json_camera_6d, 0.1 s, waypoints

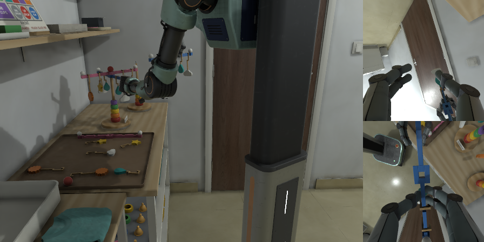R -23 -358 1516, 2 95 31, -78 -18 60, 2, tips 0 -10 145, 12 8 147, -12 9 146. L -91 -156 1448, 65 3 76, -63 -54 57, 47, tips 0 32 146, 12 -31 147, -12 -32 147. Base. Camera 1390, -2 -94 -33
{"right": {"position": [-0.023, -0.358, 1.516], "rotation": [-0.624, 0.256, -0.738, -0.781, -0.182, 0.597], "gripper": 0.002, "thumb": [0.000, -0.010, 0.145], "index": [0.012, 0.008, 0.147], "middle": [-0.012, 0.009, 0.146]}, "left": {"position": [-0.091, -0.156, 1.448], "rotation": [-0.422, 0.844, 0.331, -0.628, -0.535, 0.565], "gripper": 0.047, "thumb": [0.000, 0.032, 0.146], "index": [0.012, -0.031, 0.147], "middle": [-0.012, -0.032, 0.147]}, "base": [0.000, 0.000, 0.000]}

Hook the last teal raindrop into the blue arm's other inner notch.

{"right": {"position": [-0.023, -0.358, 1.516], "rotation": [-0.624, 0.256, -0.738, -0.781, -0.183, 0.596], "gripper": 0.000, "thumb": [0.000, 0.013, 0.133], "index": [0.012, -0.014, 0.135], "middle": [-0.012, -0.011, 0.135]}, "left": {"position": [-0.104, -0.130, 1.426], "rotation": [-0.519, 0.795, 0.314, -0.565, -0.595, 0.571], "gripper": 0.047, "thumb": [0.000, 0.033, 0.146], "index": [0.012, -0.032, 0.147], "middle": [-0.012, -0.031, 0.147]}, "base": [0.000, 0.000, 0.000]}
